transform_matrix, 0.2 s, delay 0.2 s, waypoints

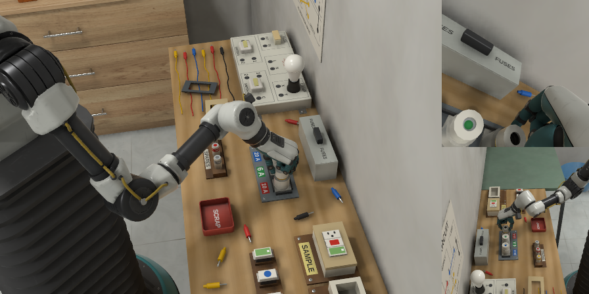R 443 -448 68, -1 0 -100, 59 -80 0, 16, tips 16 25 125, 15 68 126, 6 44 65, -10 40 58, -21 40 52. Base. Camera -320 -1013 1093, 50 51 -70, 66 -74 -7
matrix: 0.804 0.595 -0.008 0.443 0.595 -0.804 -0.002 -0.448 -0.007 -0.003 -1.000 0.068; gripper: 0.016; thumb: 0.016 0.025 0.125; index: 0.015 0.068 0.126; middle: 0.006 0.044 0.065; ring: -0.010 0.040 0.058; little: -0.021 0.040 0.052
base: 0.000 0.000 0.000

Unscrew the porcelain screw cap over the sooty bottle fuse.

matrix: 0.106 0.994 -0.001 0.443 0.994 -0.106 0.000 -0.449 0.000 -0.001 -1.000 0.068; gripper: 0.002; thumb: 0.016 0.043 0.120; index: 0.018 0.048 0.120; middle: 0.006 0.045 0.062; ring: -0.010 0.041 0.057
base: 0.001 0.000 0.001
